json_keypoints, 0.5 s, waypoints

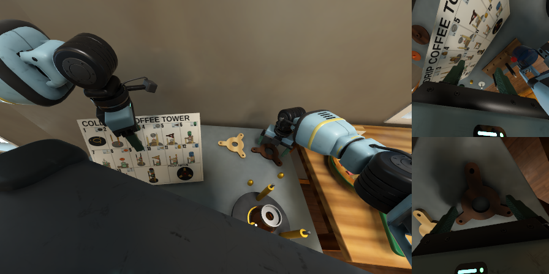R 627 -145 789, 0 0 -100, -28 -96 0, 110. L 324 300 1043, 0 0 -100, -72 -70 0, 68. Base. Head 20 52. Camera 159 26 1357, 58 21 -78, 34 -94 0
{"right": {"points": [627.4, -145.0, 909.3, 645.6, -82.7, 789.2, 609.0, -207.5, 789.4]}, "left": {"points": [323.9, 299.6, 1163.0, 292.4, 269.0, 1043.0, 355.6, 330.7, 1043.1]}, "base": [0.0, 0.0, 0.000], "head": [0.352, 0.901]}

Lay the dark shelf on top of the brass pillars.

{"right": {"points": [626.2, -144.7, 893.1, 642.3, -92.6, 773.3, 612.1, -196.3, 772.9]}, "left": {"points": [324.0, 299.3, 1163.0, 292.4, 268.8, 1042.9, 355.7, 330.4, 1043.1]}, "base": [0.3, 0.2, 0.000]}
